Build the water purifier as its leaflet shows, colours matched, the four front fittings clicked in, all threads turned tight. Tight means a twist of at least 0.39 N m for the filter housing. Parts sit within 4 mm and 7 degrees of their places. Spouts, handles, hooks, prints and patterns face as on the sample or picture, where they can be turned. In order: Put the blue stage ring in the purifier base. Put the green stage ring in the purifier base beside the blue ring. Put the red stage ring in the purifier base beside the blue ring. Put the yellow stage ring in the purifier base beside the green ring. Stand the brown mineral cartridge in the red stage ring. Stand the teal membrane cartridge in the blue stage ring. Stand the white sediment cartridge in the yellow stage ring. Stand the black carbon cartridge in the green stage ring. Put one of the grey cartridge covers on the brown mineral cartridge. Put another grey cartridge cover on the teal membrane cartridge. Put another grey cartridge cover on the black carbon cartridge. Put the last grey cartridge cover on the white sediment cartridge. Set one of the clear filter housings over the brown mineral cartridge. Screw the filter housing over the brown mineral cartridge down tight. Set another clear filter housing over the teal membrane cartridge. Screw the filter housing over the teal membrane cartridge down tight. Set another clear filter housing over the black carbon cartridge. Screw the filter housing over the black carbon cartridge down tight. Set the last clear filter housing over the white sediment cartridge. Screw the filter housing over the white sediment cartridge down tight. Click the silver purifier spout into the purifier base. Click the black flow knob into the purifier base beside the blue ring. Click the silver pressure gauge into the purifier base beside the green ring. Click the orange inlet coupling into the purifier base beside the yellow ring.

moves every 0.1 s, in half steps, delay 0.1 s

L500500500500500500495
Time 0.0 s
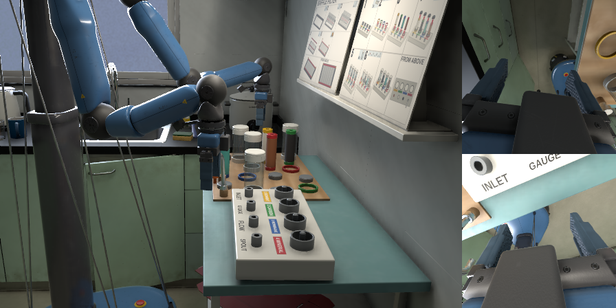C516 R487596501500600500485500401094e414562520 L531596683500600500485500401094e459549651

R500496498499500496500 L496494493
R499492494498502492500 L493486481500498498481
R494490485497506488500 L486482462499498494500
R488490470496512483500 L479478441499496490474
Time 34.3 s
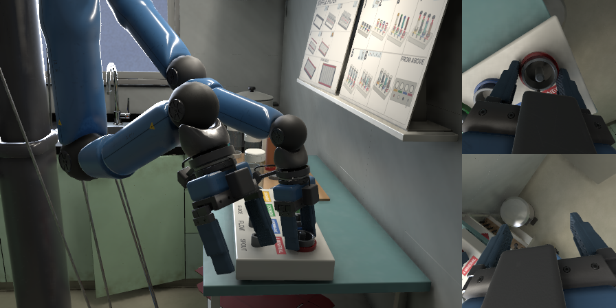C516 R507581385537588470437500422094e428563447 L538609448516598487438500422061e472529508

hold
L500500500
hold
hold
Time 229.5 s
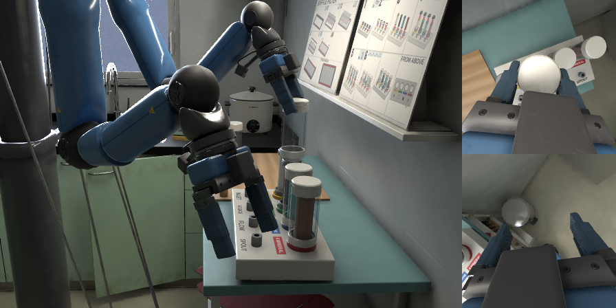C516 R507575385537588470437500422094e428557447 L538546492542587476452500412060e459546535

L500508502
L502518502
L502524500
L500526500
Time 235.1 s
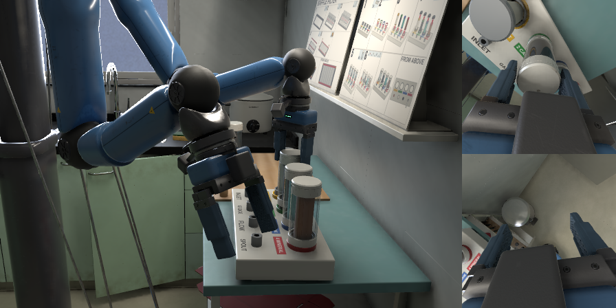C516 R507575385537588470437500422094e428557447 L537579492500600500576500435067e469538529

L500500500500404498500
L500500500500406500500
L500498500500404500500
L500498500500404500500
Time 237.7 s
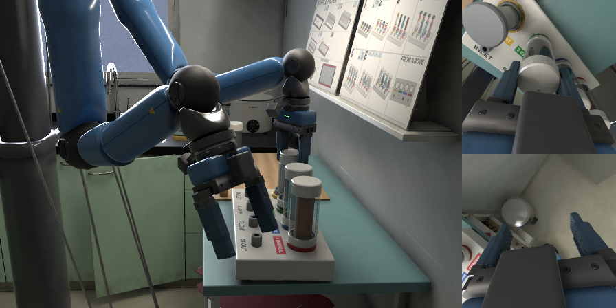C516 R507575385537588470437500422094e428557447 L537579492500600500552500415059e468538529

L498500500500602500500
L498500500500602500500
L498500500500602500500
L498500500500602500500
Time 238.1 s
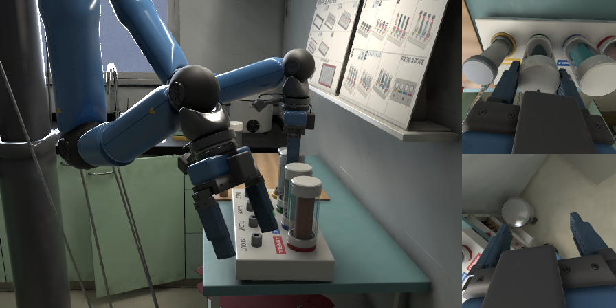C516 R507575385537588470437500422094e428557447 L537579492500600500477500403059e468538529

L498500500500602500500
L498500500500600500500
L498500500500600500500
L498500500500602500500
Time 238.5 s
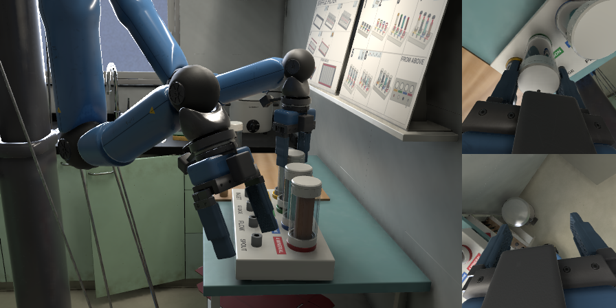C516 R507575385537588470437500422094e428557447 L537579492500600500415500447059e468538529

L498500500500602500500
L498500500500602500500
L498500500500602500500
L498500500500602500500
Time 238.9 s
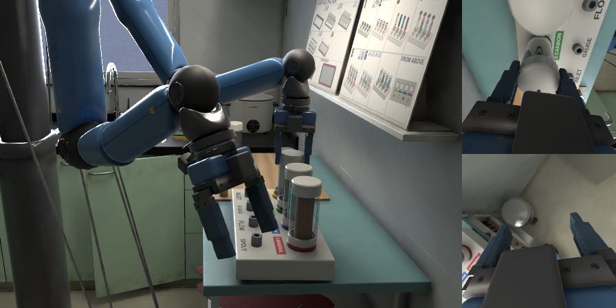C516 R507575385537588470437500422094e428557447 L537579492500600500403500522059e468538529

L498500500500602500500
L498500500500602500500
L498500500500602500500
L498500500500602500500
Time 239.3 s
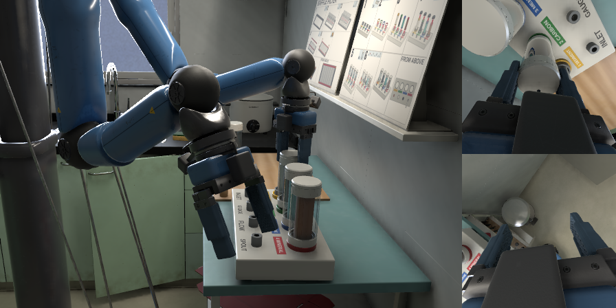C516 R507575385537588470437500422094e428557447 L537579492500600500447500585059e468538529

L498500500500598500510
L498500500500580500508
L498500500500558500500
L498500500500532500500
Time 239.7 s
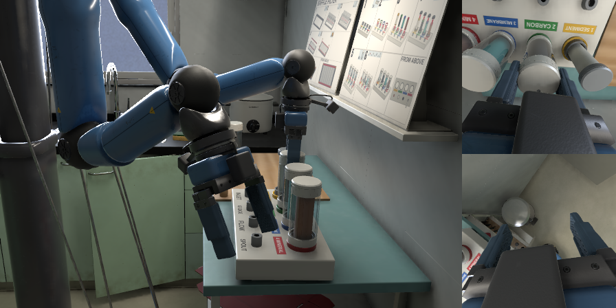C516 R507575385537588470437500422094e428557447 L537579492500600500515500599059e468538529

hold
L500498500
hold
hold
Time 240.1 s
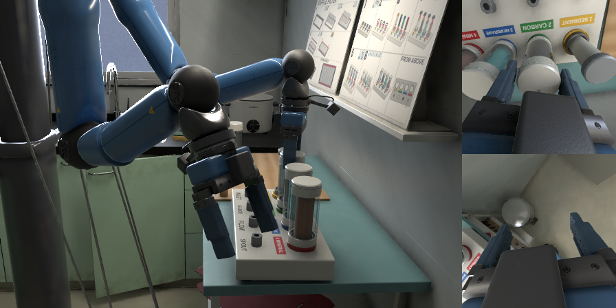C516 R507575385537588470437500422094e428557447 L537580492500600500528500596067e468538529

hold
L500500500500478500500
L500500500500452500500
L500498500500428500500
L500498502500408500500
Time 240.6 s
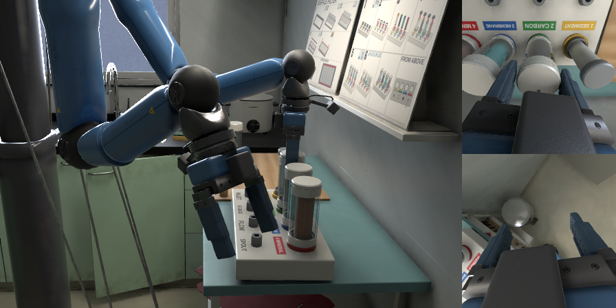C516 R507575385537588470437500422094e428557447 L537580492500600500511500599067e468538529

L500500502500400500500
L500500500500398500500
L500500500500398500500
L498500500500398500500
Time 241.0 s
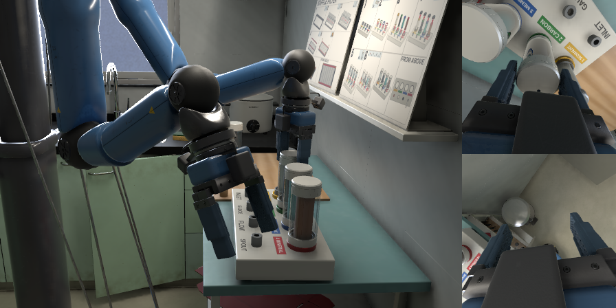C516 R507575385537588470437500422094e428557447 L537580493500600500441500581067e468538529

L498500500500400500500
L500498500500400500500
L500498500500398500500
L500500500500398500500
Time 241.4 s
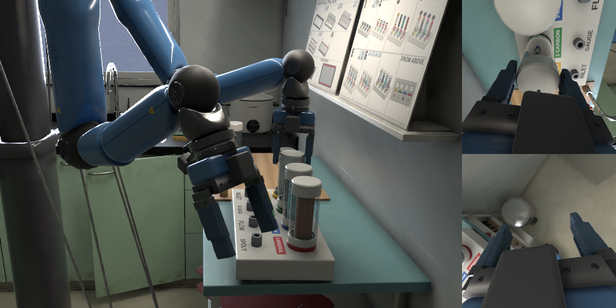C516 R507575385537588470437500422094e428557447 L537580493500600500401500517067e468539530

L500500500500398500500
L500500500500398500500
L500498500500398500500
L498498500500398500500
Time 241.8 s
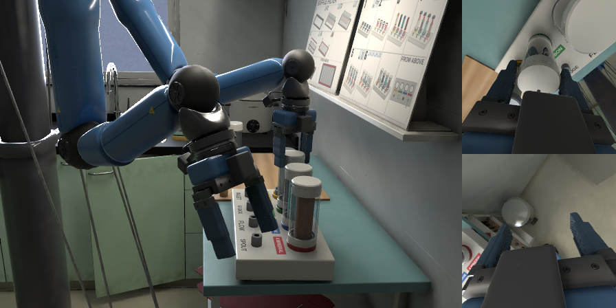C516 R507575385537588470437500422094e428557447 L537580493500600500419500442067e468539529

L498500500500398500500
L500500500500398500500
L500500500500398500500
L500500500500400500500
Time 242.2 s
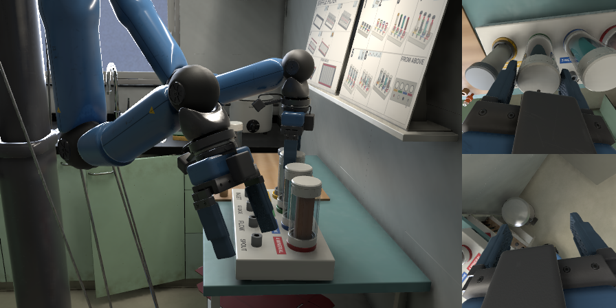C516 R507575385537588470437500422094e428557447 L537580492500600500483500401067e468539529

L500500500500398500500
L500498500498398500500
L500498500498398500500
L500500500500398500500
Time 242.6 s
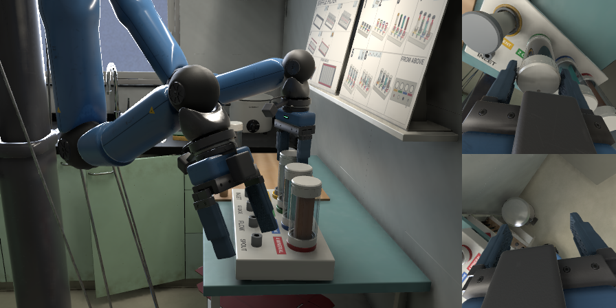C516 R507575385537588470437500422094e428557447 L537579492500600500558500418067e468538529

L500500500500398500500
L500500500500398500500
L498500500500398500500
L498498500500400500500
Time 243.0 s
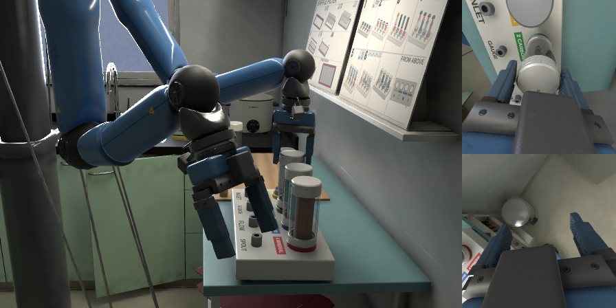C516 R507575385537588470437500422094e428557447 L537580492500600500599500483067e468538529

L500498500500400500500
L500500500500402500483
L500500500500420500500
L500500500500442500500
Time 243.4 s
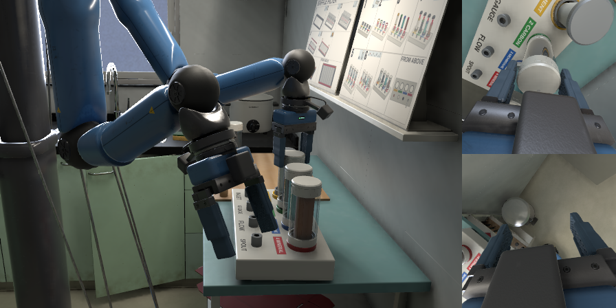C516 R507575385537588470437500422094e428557447 L537580492500600500583500556067e468538529

L500498500500468500500
hold
hold
hold
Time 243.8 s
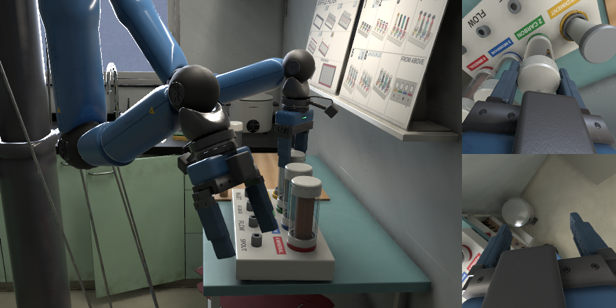C516 R507575385537588470437500422094e428557447 L537580492500600500564500577060e468538529

hold
L500500500500522500500
L500500500500548500500
L500500500500572500500
L500500500500592500500
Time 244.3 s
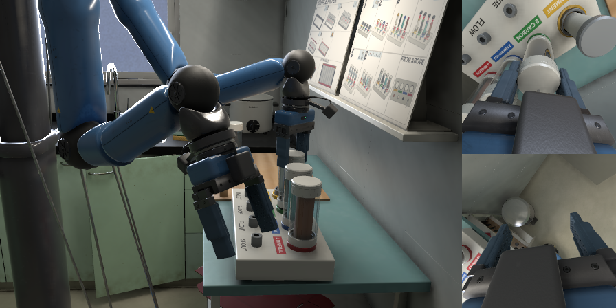C516 R507575385537588470437500422094e428557447 L537580492500600500577500564060e468538529

L500500500500600500500
L498500500500602500500
L498500500500602500500
L498500500500602500500
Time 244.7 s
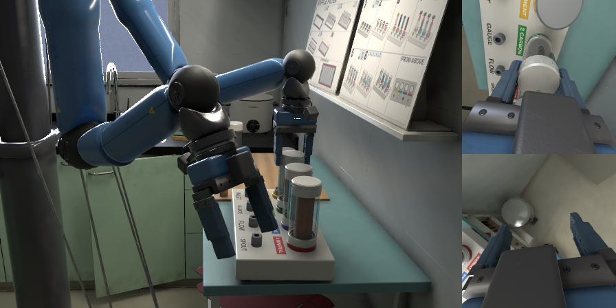C516 R507575385537588470437500422094e428557447 L537580492500600500600500496060e468538529

L498500500500602500500
L498500500500602500500
L498500500500602500500
L498500500500602500500
